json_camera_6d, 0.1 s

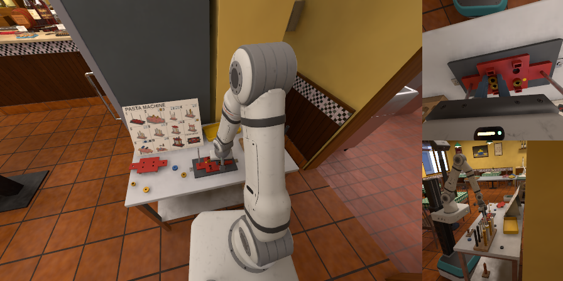R 49 125 799, -2 52 86, -100 7 -6, 20. Base. Camera 721, 0 -66 -75
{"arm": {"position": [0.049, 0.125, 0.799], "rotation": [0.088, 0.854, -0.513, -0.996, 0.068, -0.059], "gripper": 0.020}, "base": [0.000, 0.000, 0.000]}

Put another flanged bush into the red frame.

{"arm": {"position": [0.050, 0.127, 0.802], "rotation": [0.089, 0.854, -0.512, -0.996, 0.068, -0.060], "gripper": 0.011}, "base": [0.000, 0.000, 0.000]}
